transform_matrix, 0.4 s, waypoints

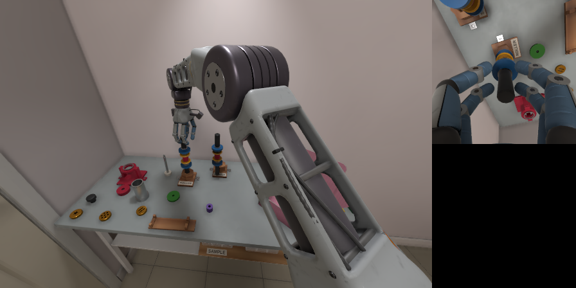R 884 386 1030, -1 0 -100, -96 27 1, 31, tips 18 -23 146, 18 23 147, -18 24 147, -18 -23 147. Base. Camera 317 198 1360, 85 8 -52, 9 -100 0
matrix: -0.267 -0.964 -0.009 0.884 -0.964 0.267 0.000 0.386 0.002 0.009 -1.000 1.030; gripper: 0.031; thumb: 0.018 -0.023 0.146; index: 0.018 0.023 0.147; middle: -0.018 0.024 0.147; ring: -0.018 -0.023 0.147
base: 0.000 0.000 0.000

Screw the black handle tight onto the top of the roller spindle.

matrix: 0.359 -0.933 -0.008 0.896 -0.933 -0.359 -0.006 0.387 0.003 0.009 -1.000 1.030; thumb: 0.018 -0.024 0.147; index: 0.018 0.024 0.147; middle: -0.018 0.024 0.146
